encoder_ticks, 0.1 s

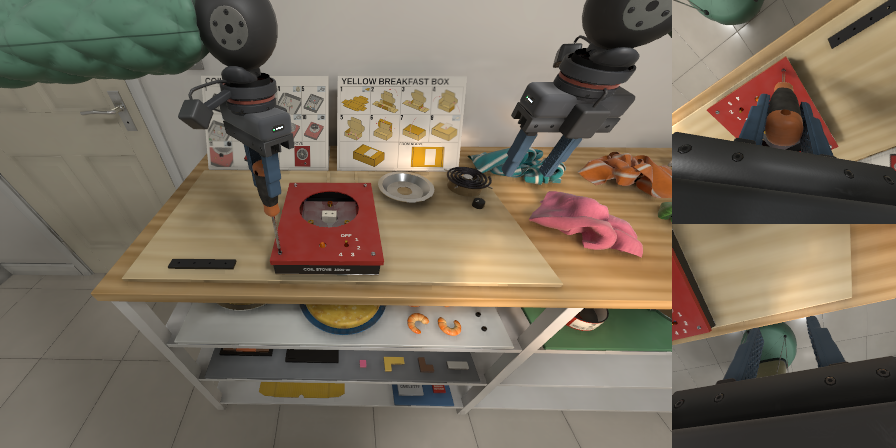R joints 128 69 -102 134 108 -94 65, 528 -301 264, 14 0 -99, 0 -100 0, 50. L joints 112 47 -88 132 114 -94 -139, 515 120 238, -2 1 -100, 70 71 0, 32. Torso joints 589. Base. Camera 144 -1 476, 75 1 -66, 2 -100 0
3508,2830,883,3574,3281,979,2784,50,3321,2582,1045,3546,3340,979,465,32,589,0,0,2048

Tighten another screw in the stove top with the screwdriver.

3508,2830,883,3574,3281,979,2784,50,3316,2583,1047,3549,3331,979,442,23,589,0,0,2048
